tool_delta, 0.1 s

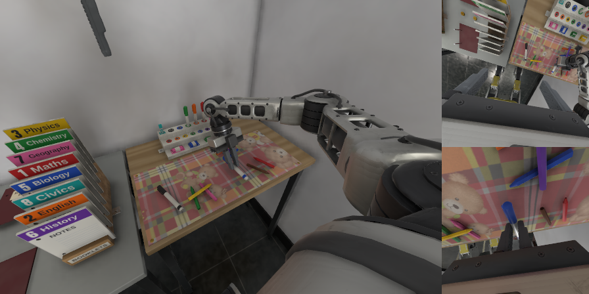R 45 416 401, 30 89 -33, 80 -5 60, 13. L -220 40 241, 0 100 0, 81 0 58, 110. Base. Head -36 40. Camera 459, 0 64 77, 100 0 0

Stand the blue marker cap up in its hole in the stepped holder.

R518492462490518511497 L500500500 B500500500 E500499
